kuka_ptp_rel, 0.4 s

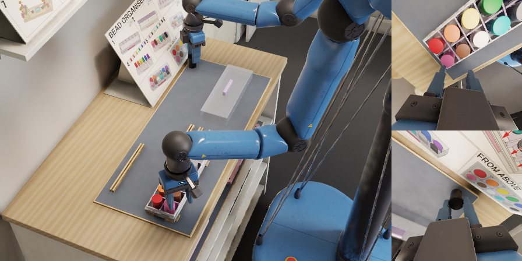R joints -8 29 63 0 -92 -38, 602 -146 59, 0 0 -100, 71 -70 0, 29. L joints 40 6 100 0 -107 -85, 380 465 81, 0 0 -100, -71 -71 0, 46. Torso joints 763. Base. Camera -40 1305 1344, 28 -63 -72, -92 -40 -1

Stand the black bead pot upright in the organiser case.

R: PTP_REL {A1 -4.57, A2 -2.03, A3 11.41, A4 -0.02, A5 -9.39, A6 4.57}
R: GRIP(0.0)
L: PTP_REL {A1 0.04, A2 0.07, A3 -0.12, A4 0.02, A5 0.03, A6 -0.04}
